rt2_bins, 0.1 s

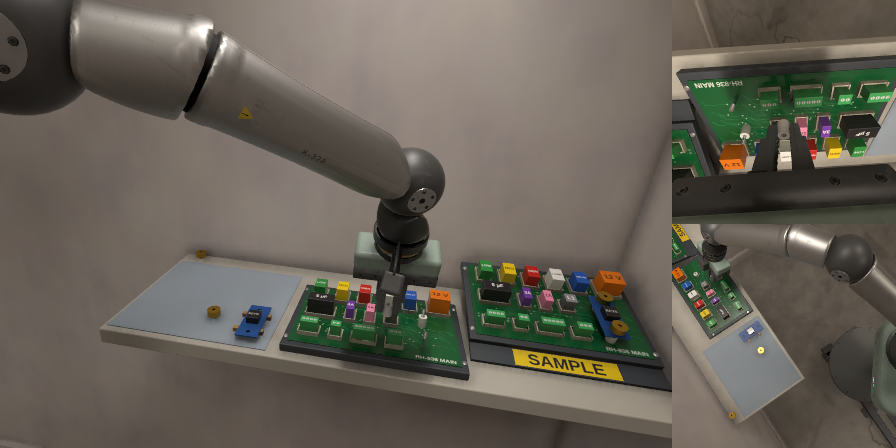R 717 -161 76, 24 24 -94, -68 73 1, 12. Base. Camera 323 -486 401, 61 70 -37, 77 -63 6

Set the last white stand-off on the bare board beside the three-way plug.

0 134 116 128 128 128 125 254 128 128 128
